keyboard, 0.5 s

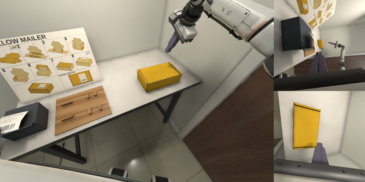R 171 275 541, -15 91 39, -32 -42 85, 0. L -450 341 116, 76 14 64, 11 -99 9, 0. Base. Head 9 49. Camera 1209, 0 75 66, 100 0 0

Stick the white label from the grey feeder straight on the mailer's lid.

L> d56 r53 w66 k3 e3 l3 x1
